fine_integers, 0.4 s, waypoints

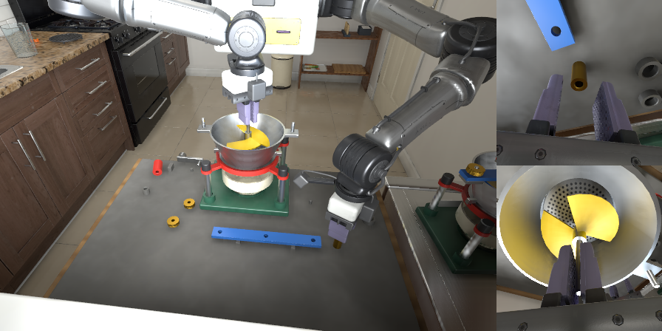R 406 -8 231, -1 0 -100, -60 80 1, 7. L 568 210 71, 0 0 -100, -86 50 0, 34. Base. Camera 1001 64 549, -79 -9 -61, -12 99 0
40638,-754,23112,9869,-29783,-78,708,56769,20965,7080,-15641,27227,-1,3444,0,0,0

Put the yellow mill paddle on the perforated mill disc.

40647,-825,21962,10296,-29640,-40,0,56841,20918,7146,-15615,27230,-23,3444,17,0,0
